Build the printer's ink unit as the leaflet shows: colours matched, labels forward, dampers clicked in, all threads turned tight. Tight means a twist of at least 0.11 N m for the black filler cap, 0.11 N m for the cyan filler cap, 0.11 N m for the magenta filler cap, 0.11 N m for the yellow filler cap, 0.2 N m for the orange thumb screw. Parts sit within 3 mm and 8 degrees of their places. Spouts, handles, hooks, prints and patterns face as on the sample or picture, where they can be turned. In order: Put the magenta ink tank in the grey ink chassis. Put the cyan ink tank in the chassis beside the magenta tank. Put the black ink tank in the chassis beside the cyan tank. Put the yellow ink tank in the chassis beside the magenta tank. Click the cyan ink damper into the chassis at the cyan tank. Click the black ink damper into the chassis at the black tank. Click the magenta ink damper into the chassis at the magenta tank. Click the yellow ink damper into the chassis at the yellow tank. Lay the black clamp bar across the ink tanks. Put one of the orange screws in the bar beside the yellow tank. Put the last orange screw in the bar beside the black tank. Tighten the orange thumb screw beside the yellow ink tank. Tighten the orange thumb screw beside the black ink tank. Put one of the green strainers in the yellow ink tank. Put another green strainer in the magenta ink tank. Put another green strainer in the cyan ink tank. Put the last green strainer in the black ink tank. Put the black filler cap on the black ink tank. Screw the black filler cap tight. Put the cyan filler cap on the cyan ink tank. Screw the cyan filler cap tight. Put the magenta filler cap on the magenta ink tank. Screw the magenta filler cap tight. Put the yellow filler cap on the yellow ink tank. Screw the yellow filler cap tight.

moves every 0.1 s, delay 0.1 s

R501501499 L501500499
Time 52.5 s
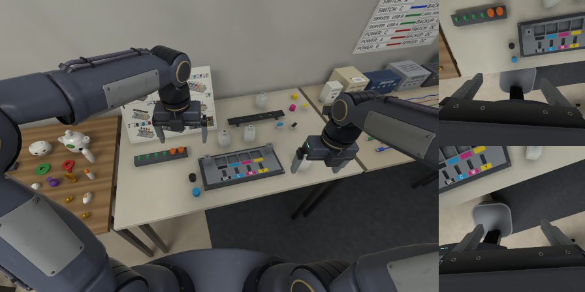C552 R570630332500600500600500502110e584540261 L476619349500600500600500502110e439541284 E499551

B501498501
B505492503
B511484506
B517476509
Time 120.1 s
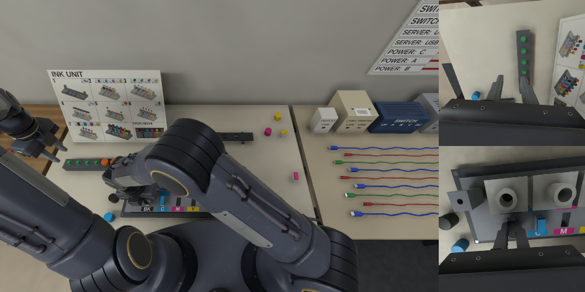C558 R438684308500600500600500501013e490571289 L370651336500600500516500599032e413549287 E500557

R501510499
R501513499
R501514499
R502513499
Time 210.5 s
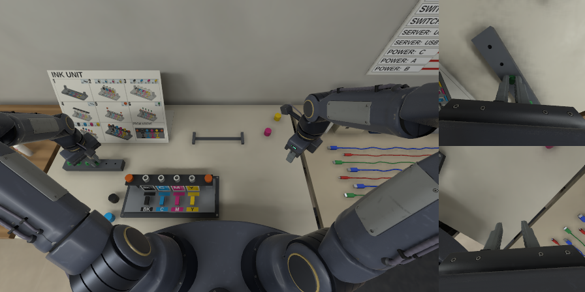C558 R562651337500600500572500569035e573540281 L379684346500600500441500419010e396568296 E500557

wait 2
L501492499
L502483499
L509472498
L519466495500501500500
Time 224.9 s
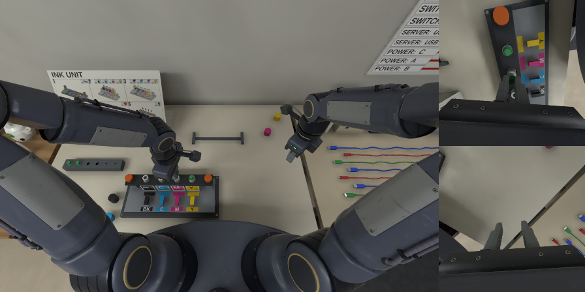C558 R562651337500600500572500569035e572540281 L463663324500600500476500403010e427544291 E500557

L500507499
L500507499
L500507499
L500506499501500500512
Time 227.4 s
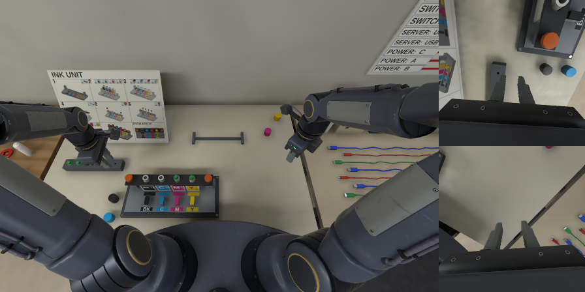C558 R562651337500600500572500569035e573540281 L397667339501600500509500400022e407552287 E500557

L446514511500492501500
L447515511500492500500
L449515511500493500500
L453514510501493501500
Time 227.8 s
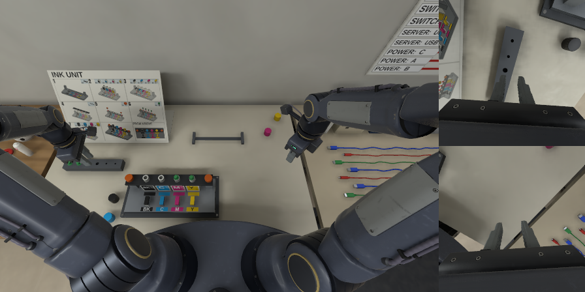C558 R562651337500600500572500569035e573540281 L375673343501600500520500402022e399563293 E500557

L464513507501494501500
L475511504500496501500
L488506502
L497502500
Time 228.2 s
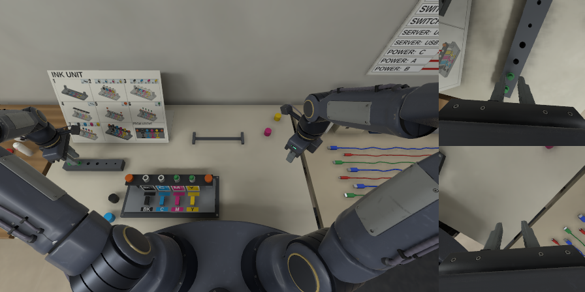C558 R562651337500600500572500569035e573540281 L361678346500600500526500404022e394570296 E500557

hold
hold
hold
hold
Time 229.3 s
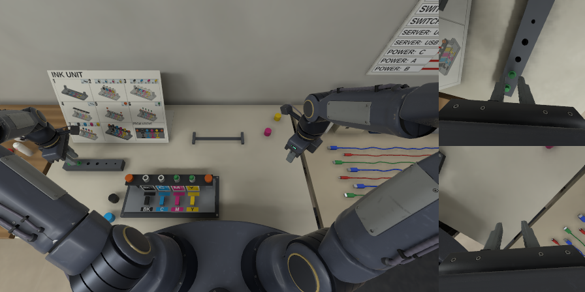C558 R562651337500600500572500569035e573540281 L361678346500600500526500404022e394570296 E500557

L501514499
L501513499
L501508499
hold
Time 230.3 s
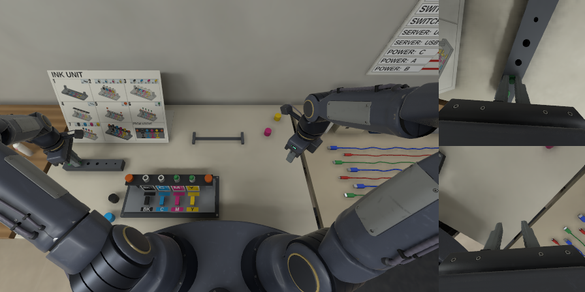C558 R562651337500600500572500569035e573540281 L361683346500600499526500404010e393572298 E500557

hold
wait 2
L500493499
L501485499
L504471499501501500500
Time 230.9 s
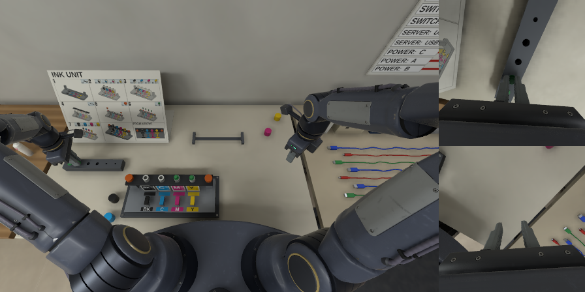C558 R562651337500600500572500569035e573540281 L361680346500600500526500404009e394571297 E500557

L511463497500502500500
L525462493500504500500
L540471488500505500500
L550477486500506500500
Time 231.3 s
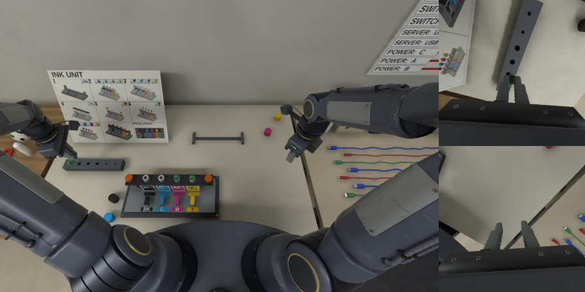C558 R562651337501600500572500569035e573540281 L370666344499600500522500402009e400559290 E500557

L552482486500506499500
L554485486500507499500
L555487486500507499500
L555489485499506500500
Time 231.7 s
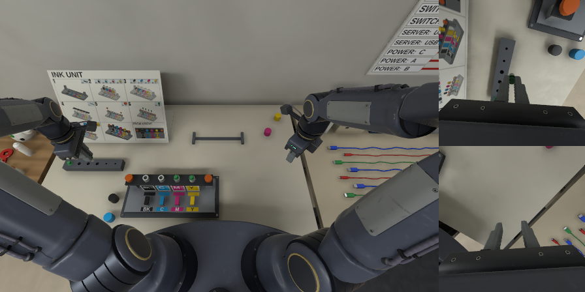C558 R562651337500600500572500569035e573540281 L392659338500600501512501401009e409549282 E500557

L554491485499506500500
L554493486500506500500
L554494486500506499500
L556495485500507499500
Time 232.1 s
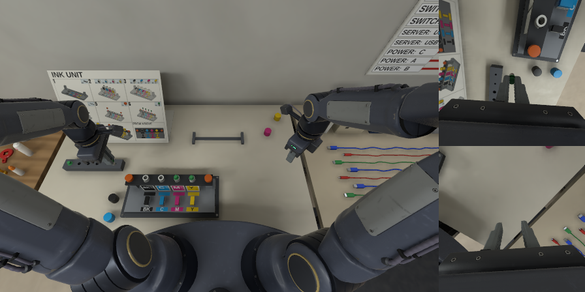C558 R562651337500600500572500569035e573540281 L414656333500600500504500400009e415544276 E500557

L555496485500507500500
L555499485500506500500
L554501485500506499500
L548505487500506499500
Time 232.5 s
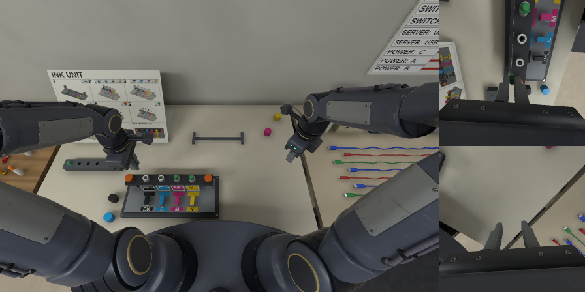C558 R562651337500600500572500569035e572540281 L437655327500600500494500400009e419542274 E500557

L542509489500505499500
L528512492500504500500
L517513495
L506509498
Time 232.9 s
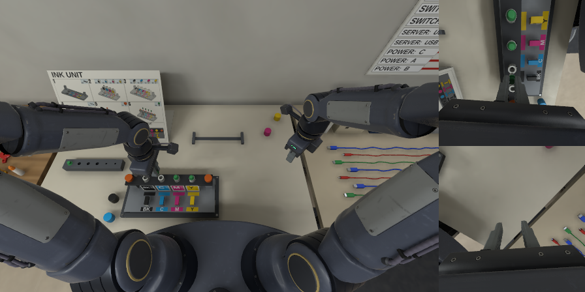C558 R562651337500600500572500569035e572540281 L450659324499600500488500401009e421543280 E500557

hold
hold
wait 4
L499501499
hold
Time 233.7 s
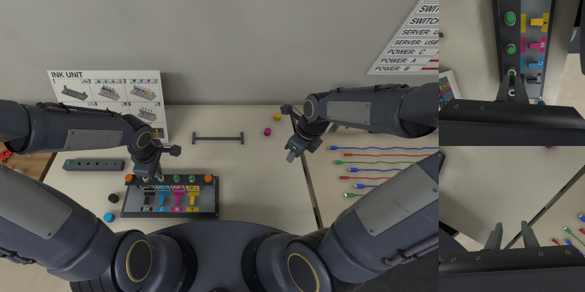C558 R562651337500600500572500569035e572540281 L450660324500600500489500401009e421543281 E500557

hold
hold
L500502499
L500503499
L500505500
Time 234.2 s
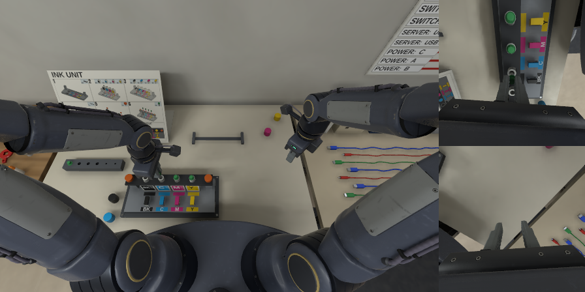C558 R562651337500600500572500569035e572540281 L450660324500600500489500401009e421543282 E500557

L501506500
L501507499
L500506498
L500506499
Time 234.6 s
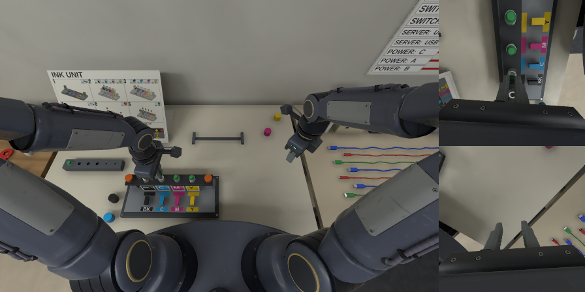C558 R562651337500600500572500569035e572540281 L450663324500600500489500401009e421544284 E500557

L500507499
L500507499
L500507499
L500507499
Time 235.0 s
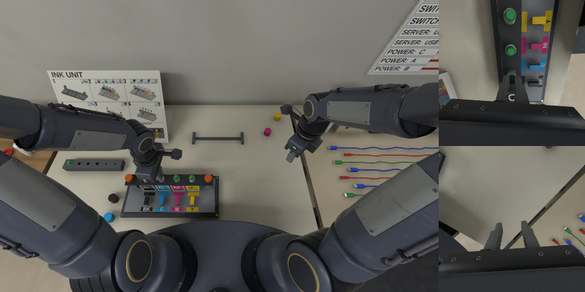C558 R562651337500600500572500569035e572540281 L450665324500600500489500401009e421545286 E500557

L500506499500500500513
L500504499
hold
hold
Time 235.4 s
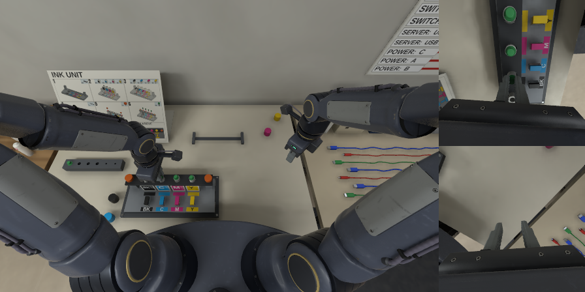C558 R562651337500600500572500569035e572540281 L450666324500600500489500401009e422545288 E500557

hold
hold
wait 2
L500493499
L497486500
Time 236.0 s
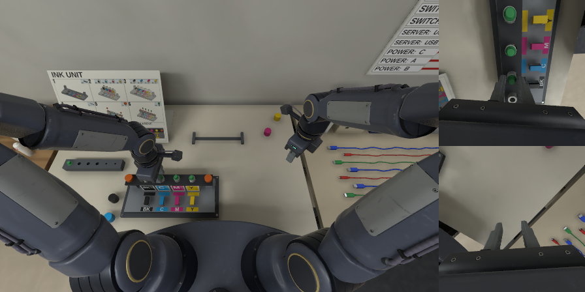C558 R562651337500600500572500569035e572540281 L450666324500600500489500401022e421545287 E500557

L481486504500498500500
L462491508500495500500
L450497511500494500500
L447501512500493500500
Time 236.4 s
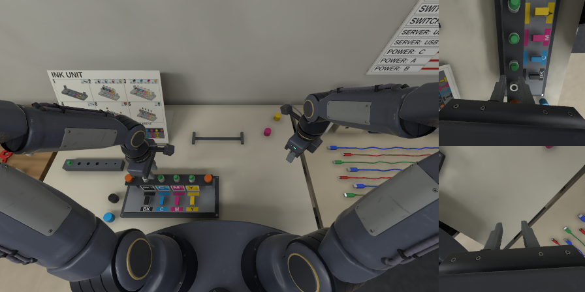C558 R562651337500600500572500569035e572540281 L440661327500600500493500400022e418544280 E500557

L447504512500493500500
L446505511500493501500
L447505511500494501500
L447505511500494500500
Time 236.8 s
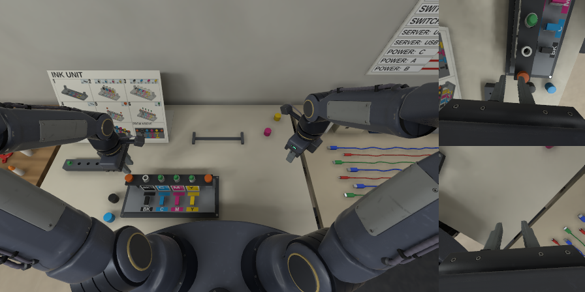C558 R562651337500600500572500569035e573540281 L418662331500600500502500400022e414546280 E500557

L447507511500494500500
L448507511501493501500
L448508512501493501500
L449508512500494500500
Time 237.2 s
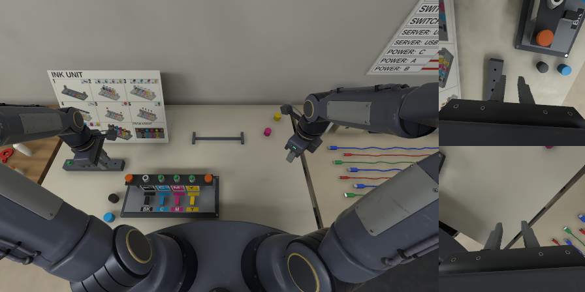C558 R562651337500600500572500569035e573540281 L396665336500600500512500401022e407551284 E500557

L449509511500494500500
L449510511500493500500
L448511511501493501500
L449513511501494501500
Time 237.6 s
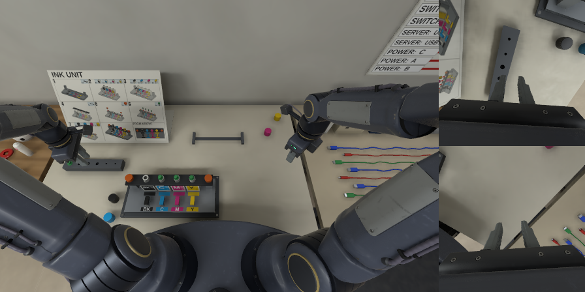C558 R562651337500600500572500569035e573540281 L375668341501600500521499402022e399560289 E500557

L450515511500494501500
L456517510500494500500
L468518507500495500500
L482516503
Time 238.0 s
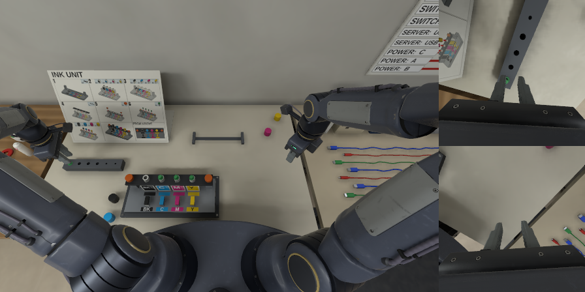C558 R562651337500600500572500569035e573540281 L355675345501600500529499404022e392572295 E500557

L493509501501499501500
L498502500501499501500
hold
hold
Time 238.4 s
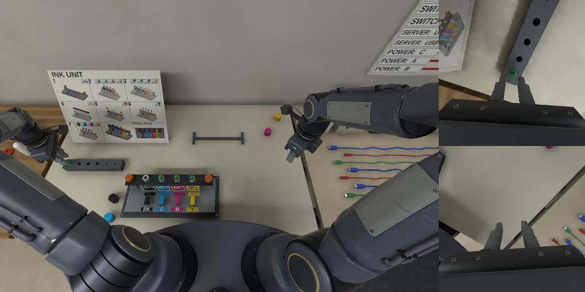C558 R562651337500600500572500569035e573540281 L351678346500600500531500405022e390574296 E500557

hold
hold
L502500499
L503500499
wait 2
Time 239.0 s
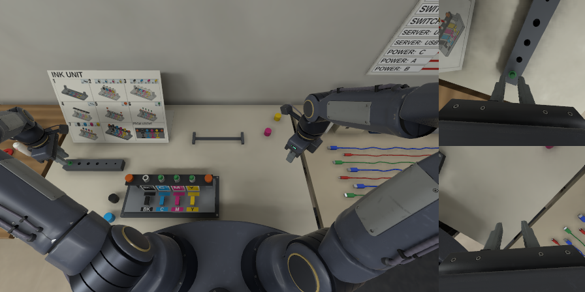C558 R562651337500600500572500569035e573540281 L352678346500600500531500405022e391574296 E500557

hold
L501505498
L501510498
L501514498
L500513499
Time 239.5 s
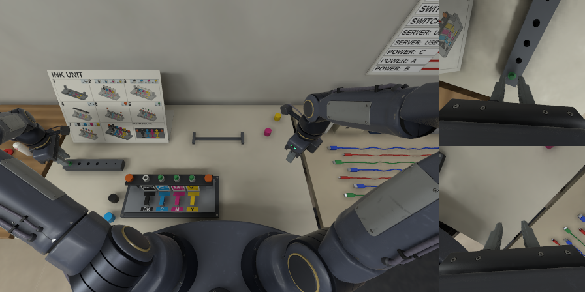C558 R562651337500600500572500569035e573540281 L352681346500600500531500405022e390575296 E500557

L500508499
hold
hold
L501500500500500500478
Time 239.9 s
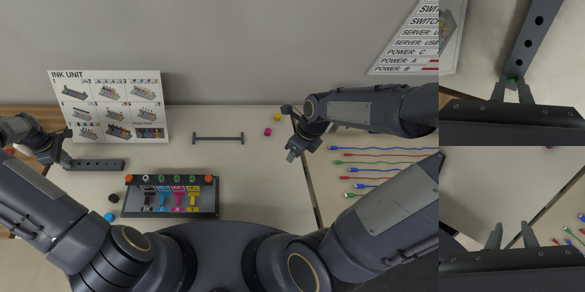C558 R562651337500600500572500569035e573540281 L352684346500600500531500405022e389577297 E500557

hold
hold
hold
hold
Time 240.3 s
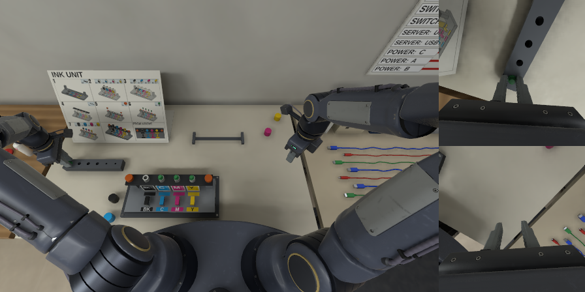C558 R562651337500600500572500569035e573540281 L352684346500600500531500405011e389577297 E500557

hold
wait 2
L501492499
L502483499
L508471497500501500500
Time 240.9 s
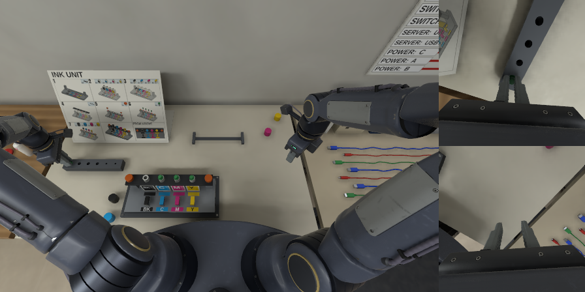C558 R562651337500600500572500569035e573540281 L352681346500600500531500405009e390575296 E500557

L518466494500502500500
L533468490500504500500
L547475487500505500500
L553482485500505500500
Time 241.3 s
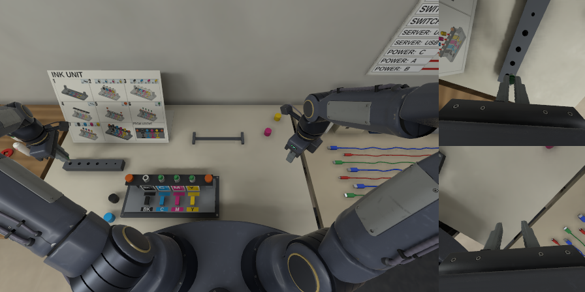C558 R562651337500600500572500569035e573540281 L361669344500600500527500404009e397562290 E500557

L556484484500506500500
L556486484500506499500
L556487485500506499500
L557488484499506500500
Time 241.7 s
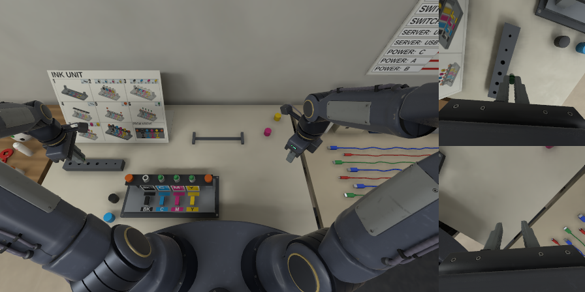C558 R562651337500600500572500569035e573540281 L384662338500600501519501402009e407550282 E500557

L555489484499505500500
L556491484500505499500
L557492484500506499500
L557494484500506500500
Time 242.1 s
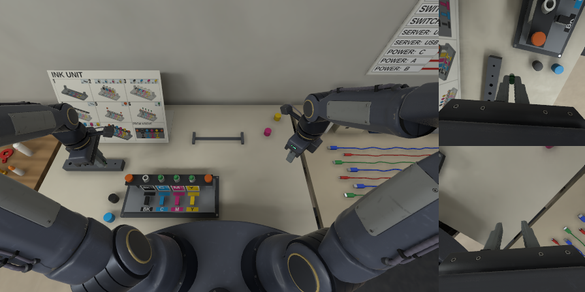C558 R562651337500600500572500569035e573540281 L408657331500600500512500401009e415544275 E500557

L556496485500506500500
L553500485500505499500
L545505487500504499500
L532510491500504499500
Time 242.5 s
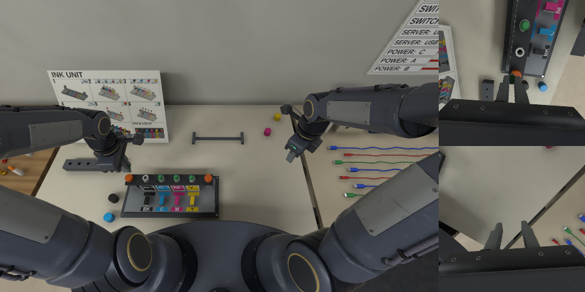C558 R562651337500600500572500569035e572540281 L430656326500600500504500400009e418542273 E500557

L518512495
L507509497
L502504498500500500500
hold
